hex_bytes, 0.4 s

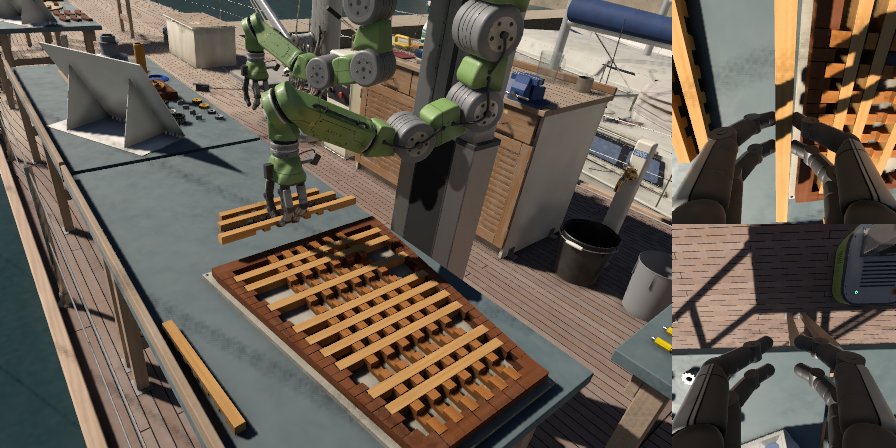R -242 548 1665, 0 100 0, 58 0 -81, 23, tips 18 -19 146, 18 19 146, -18 19 146, -18 -19 146. L -71 560 927, 4 100 -7, 60 -8 -80, 11, tips 18 13 146, 18 -14 146, -18 -14 146, -18 13 145. Base. Camera 633, 4 52 85, 100 -7 0

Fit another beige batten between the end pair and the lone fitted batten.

800800800800800800D208008008008008008008008008008008008007D0C658B37A37FB82AFEF800800800800800800800800800800800800800800800
